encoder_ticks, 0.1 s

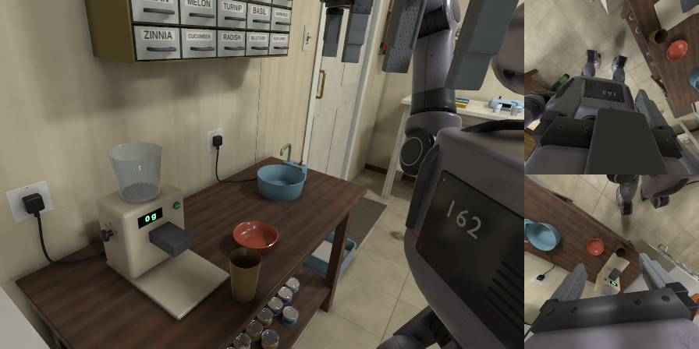R joints 13 146 25 91 -26 115 -156, 249 -318 1251, 0 0 -100, 2 100 0, 94. L joints 163 -7 -113 56 -14 110 -119, 277 -33 1258, 0 0 -100, 0 -100 0, 94. Torso joints 293. Camera 490 253 1282, -18 -89 -43, -98 16 7
2192,3712,2332,3081,1749,3354,278,94,3897,1968,758,2687,1887,3297,696,94,293

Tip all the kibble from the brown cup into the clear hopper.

2159,3704,2356,3097,1736,3328,351,94,3897,1968,758,2687,1887,3296,696,94,294
